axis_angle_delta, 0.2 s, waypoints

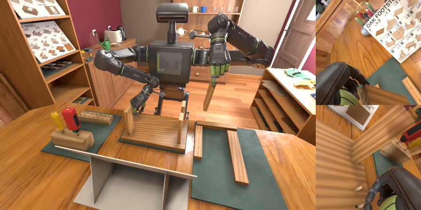R 359 -139 827, 1 -20 -98, 87 -48 10, 0, tips 18 37 106, 19 53 108, 7 44 66, -10 42 59, -22 41 53. L 427 247 1130, -1 14 -99, -100 0 1, 37, tips 14 -10 125, 15 -82 125, 6 -44 67, -10 -41 59, -22 -41 53. Base. Camera 1055 164 1397, -81 -20 -56, -24 97 0

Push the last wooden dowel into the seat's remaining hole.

right position: 0.2 0.1 -0.7; thumb: 0.1 0.4 -0.1; index: 0.0 -0.4 -0.3; middle: 0.0 0.1 -0.2; ring: 0.0 0.1 -0.1; little: 0.0 0.0 0.0
left position: 0.0 0.1 0.1; rotation: 0.73 -0.23 -0.65 0.5; gripper: 2.3; thumb: 0.0 -0.6 0.0; index: 0.0 0.6 0.0; middle: 0.0 0.0 0.0; ring: 0.0 0.0 0.0; little: 0.0 0.0 0.0
base: 0.0 0.0 0.0
